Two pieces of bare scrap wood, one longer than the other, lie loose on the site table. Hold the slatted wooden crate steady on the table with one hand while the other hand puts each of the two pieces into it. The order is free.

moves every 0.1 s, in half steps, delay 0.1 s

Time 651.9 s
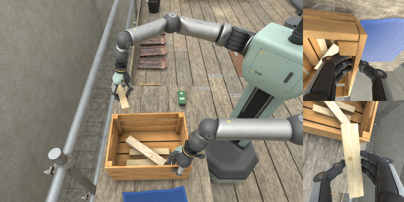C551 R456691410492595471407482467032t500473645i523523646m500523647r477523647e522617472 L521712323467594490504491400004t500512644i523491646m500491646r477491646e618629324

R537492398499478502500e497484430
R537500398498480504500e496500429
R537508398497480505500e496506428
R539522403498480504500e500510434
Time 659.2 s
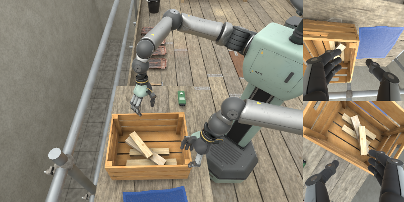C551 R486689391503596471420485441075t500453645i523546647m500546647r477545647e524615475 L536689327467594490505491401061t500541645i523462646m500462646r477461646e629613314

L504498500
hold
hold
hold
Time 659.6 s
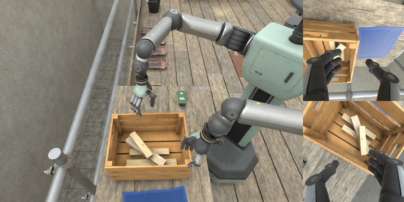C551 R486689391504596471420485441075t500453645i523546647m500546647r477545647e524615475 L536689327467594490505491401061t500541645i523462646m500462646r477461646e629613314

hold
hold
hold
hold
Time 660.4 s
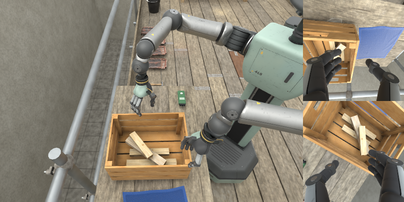C551 R486689391504596471420485441075t500453645i523546647m500546647r477545647e524615475 L536689327467594490505491401061t500541645i523462646m500462646r477461646e629613314

done
